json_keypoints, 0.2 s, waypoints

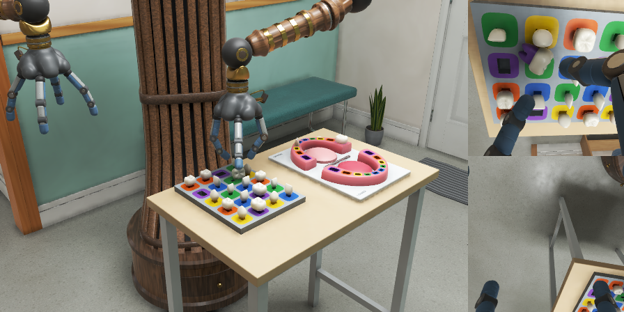R 557 -378 231, 0 0 -100, 0 100 0, 195, tips 0 -110 179, 109 0 179, 0 109 179, -109 0 179. L 624 125 98, 12 -1 -99, 13 99 0, 47, tips 0 34 179, 146 0 158, 0 -33 179, -146 0 158. Base. Camera 1859 -44 689, -89 11 -43, 13 99 -2
{"right": {"points": [556.8, -378.0, 351.2, 556.5, -485.6, 231.0, 556.5, -270.2, 231.3], "thumb": [0.0, -109.6, 178.9], "index": [109.4, 0.0, 179.0], "middle": [0.0, 109.4, 179.0], "ring": [-109.4, 0.0, 179.0]}, "left": {"points": [609.6, 126.8, 217.0, 628.3, 158.3, 97.9, 619.3, 91.7, 97.8], "thumb": [0.0, 33.6, 178.6], "index": [145.6, 0.0, 157.8], "middle": [-0.2, -33.2, 178.7], "ring": [-145.8, 0.0, 157.8]}, "base": [0.0, 0.0, 0.000]}

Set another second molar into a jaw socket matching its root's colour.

{"right": {"points": [556.7, -377.9, 351.1, 556.5, -485.5, 231.0, 556.6, -270.1, 231.2]}, "left": {"points": [608.5, 127.0, 198.4, 627.0, 158.5, 79.3, 618.1, 91.9, 79.2], "thumb": [0.0, 32.9, 178.8], "index": [145.9, 0.0, 157.5], "middle": [-0.2, -33.3, 178.6], "ring": [-146.0, 0.0, 157.7]}, "base": [0.1, 0.0, 0.000]}
